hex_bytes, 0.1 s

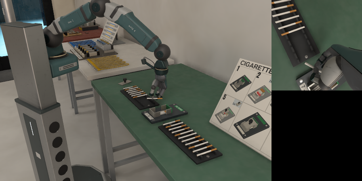R 53 535 1157, -48 78 -41, 52 62 58, 0, tips 18 37 106, 19 53 108, 7 44 69. Base. Camera 590, -2 38 92, 100 6 0

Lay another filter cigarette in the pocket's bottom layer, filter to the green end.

79F7C2825800714625FEF800800800800800800800800800800800800
